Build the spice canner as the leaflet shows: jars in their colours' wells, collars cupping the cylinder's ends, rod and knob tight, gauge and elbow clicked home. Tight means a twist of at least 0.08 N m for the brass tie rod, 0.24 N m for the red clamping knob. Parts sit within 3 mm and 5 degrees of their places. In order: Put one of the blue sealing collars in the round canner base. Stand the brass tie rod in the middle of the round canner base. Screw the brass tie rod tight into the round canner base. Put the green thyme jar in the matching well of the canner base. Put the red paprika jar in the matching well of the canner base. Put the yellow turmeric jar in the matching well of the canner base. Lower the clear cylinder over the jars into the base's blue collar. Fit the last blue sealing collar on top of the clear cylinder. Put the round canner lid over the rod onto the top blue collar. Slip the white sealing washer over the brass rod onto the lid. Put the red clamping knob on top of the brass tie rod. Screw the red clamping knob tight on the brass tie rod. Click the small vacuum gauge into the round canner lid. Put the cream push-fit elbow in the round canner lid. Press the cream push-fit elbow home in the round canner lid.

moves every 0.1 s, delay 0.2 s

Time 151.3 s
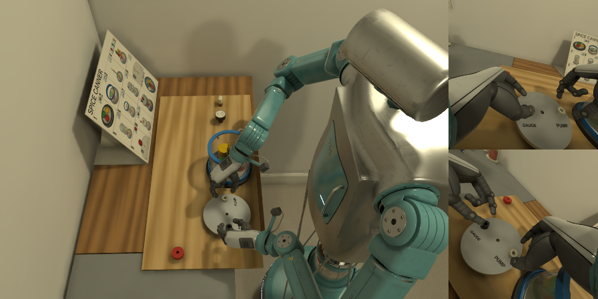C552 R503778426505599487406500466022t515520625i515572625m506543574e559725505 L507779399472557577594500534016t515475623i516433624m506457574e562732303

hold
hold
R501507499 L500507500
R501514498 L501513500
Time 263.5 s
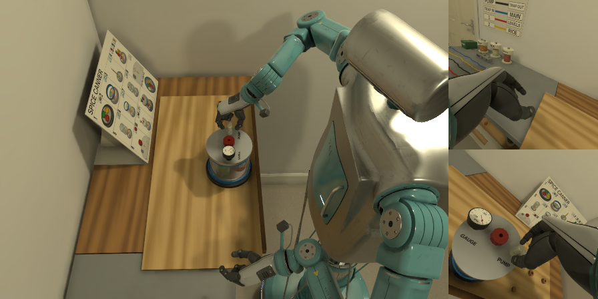C552 R508752472500600500400500509016t515526625i515569625m507543574e576701530 L507758360437558553564500577020t515477624i515429625m507457574e573723286

Rt500505500i500495500
Ri500495500
Rt500505500i501495500
Rt500505500i501495500
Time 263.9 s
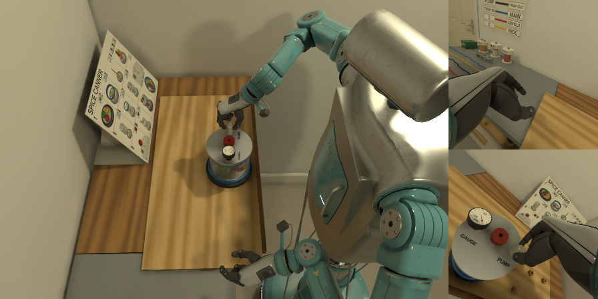C552 R508752472500600500400500509008t515531625i515564626m507543574e576700530 L507758360437558553564500577020t515477624i515429625m507457574e573723286

Rt500505500i500498500
Rt500504499i500495499
Rt501509496i502490496m500500498
Rt502515494i503484494m500500497
Ri503484494m500500497
Rt501515495m500500497
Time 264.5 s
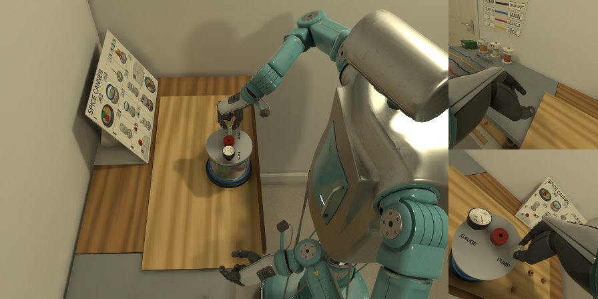C552 R508752473500600500400500509003t515534624i516560625m507543573e576700530 L507758360437558553564500577020t515477624i515429625m507457574e573723286

Rt501515495m500500497
Rt501510497i501489497m500500497
Rt501508498i501492498m500500497
Rm500500497
Rt501507498i501493498m500500497
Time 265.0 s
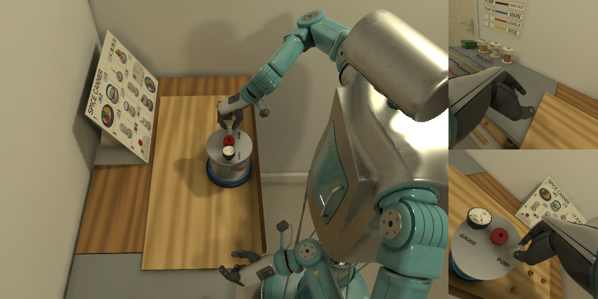C552 R508752473500600500400500509002t516534624i516560625m507544568e576701530 L507758360437558553564500577020t515477624i515429625m507457574e573723286

R500499499m500500497
R500498499
Rm500501498
R500497500t501509497i501491497
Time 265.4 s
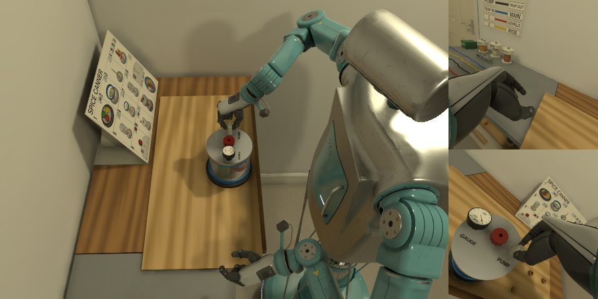C552 R508752473500600500400500509003t516534624i516561626m507544565e576701530 L507758360437558553564500577020t515477624i515429625m507457574e573723286

Rt501510497i502490497
Rt501512496i502488496
Rt501513496i502486495m500500499
Rt501515495i502485494
Ri502484494
hold
Rt501512496i502489496
